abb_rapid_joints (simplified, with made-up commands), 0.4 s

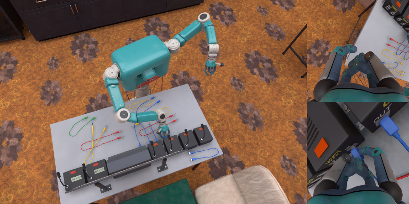R joints 71 28 -84 88 -142 75 97, 556 -102 33, 57 -10 -81, -80 17 -58, 0, tips 0 17 96, 12 0 121, 0 -16 72, -11 0 122. L joints 82 118 -72 129 -70 63 6, 360 415 293, 38 -17 -91, 82 -38 42, 0, tips 0 -16 97, 12 0 123, 0 16 73, -12 0 123. Torso joints 497. Base. Camera 960 -478 1659, -39 25 -88, 51 86 1
T_ROB_R: MoveAbsJ [71.0,28.4,-84.0,88.0,-141.6,74.9,96.6], v10, fine, tool0;
T_ROB_R: g_MoveTo 0.0;
T_ROB_R: Set_thumb [0.0,16.5,96.5];
T_ROB_R: Set_index [11.7,0.0,121.0];
T_ROB_R: Set_middle [0.0,-15.8,72.0];
T_ROB_R: Set_ring [-11.4,0.0,121.6];
T_ROB_L: MoveAbsJ [81.7,117.7,-71.6,128.9,-70.4,63.3,5.8], v10, fine, tool0;
T_ROB_L: g_MoveTo 0.0;
T_ROB_L: Set_thumb [0.0,-16.0,96.9];
T_ROB_L: Set_index [11.7,0.0,123.1];
T_ROB_L: Set_middle [0.0,15.6,73.1];
T_ROB_L: Set_ring [-11.7,0.0,123.1];
Set_torso [497.3];
Set_base [0.0,0.0,0.0];

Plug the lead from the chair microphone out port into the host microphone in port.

T_ROB_R: MoveAbsJ [71.3,27.9,-83.6,84.0,-141.1,72.7,94.2], v40, fine, tool0;
T_ROB_R: Set_thumb [0.0,23.4,85.4];
T_ROB_R: Set_index [-1.2,0.0,114.5];
T_ROB_R: Set_middle [0.0,-16.6,77.7];
T_ROB_R: Set_ring [1.7,0.0,114.7];
T_ROB_L: MoveAbsJ [81.6,117.1,-71.6,128.6,-70.6,63.4,6.0], v10, fine, tool0;
T_ROB_L: Set_thumb [0.0,-23.8,84.5];
T_ROB_L: Set_index [11.5,0.0,123.2];
T_ROB_L: Set_middle [0.0,16.7,78.0];
T_ROB_L: Set_ring [-11.5,0.0,123.1];
